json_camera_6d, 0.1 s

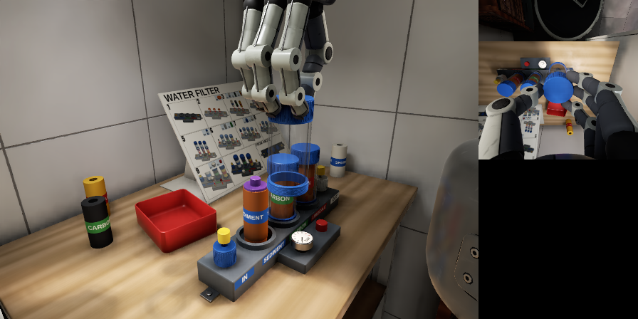R 66 -83 389, 1 94 34, -68 25 -69, 50, tips 0 -37 175, 30 23 178, 0 36 178, -30 17 177. Camera 1081, -3 -94 -34
{"arm": {"position": [0.066, -0.083, 0.389], "rotation": [0.732, 0.225, -0.643, -0.682, 0.253, -0.687], "gripper": 0.050, "thumb": [0.000, -0.037, 0.175], "index": [0.030, 0.023, 0.178], "middle": [0.000, 0.036, 0.178], "ring": [-0.030, 0.017, 0.177]}}

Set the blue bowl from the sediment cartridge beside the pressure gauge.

{"arm": {"position": [0.074, -0.036, 0.395], "rotation": [0.508, 0.292, -0.810, -0.861, 0.172, -0.478], "gripper": 0.035, "thumb": [0.000, -0.006, 0.165], "index": [0.030, 0.002, 0.170], "middle": [0.000, 0.017, 0.173], "ring": [-0.030, 0.003, 0.172]}}
